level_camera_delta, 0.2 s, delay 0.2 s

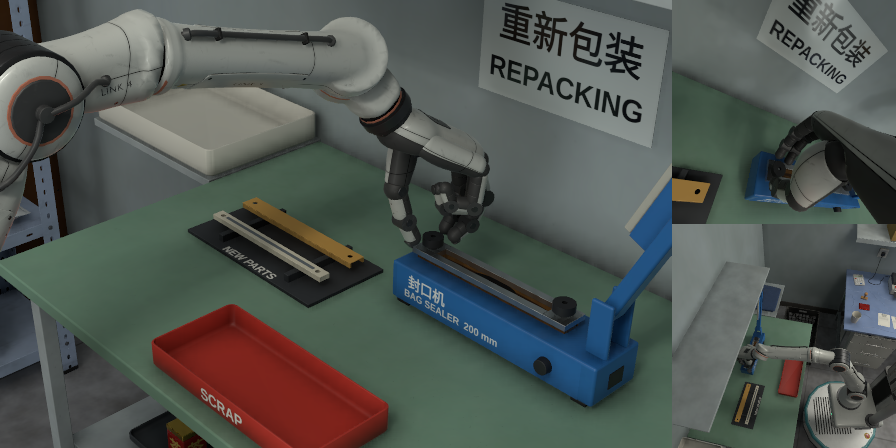R 128 686 1242, 0 100 -1, 92 0 39, 34, tips 22 39 176, 33 95 178, 9 95 177, -14 57 93, -31 55 84. Base. Camera 791, 0 48 88, 100 0 0

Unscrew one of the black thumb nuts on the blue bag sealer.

R500506500500500500499t500501500i500497500m500498500r500500500l500500500
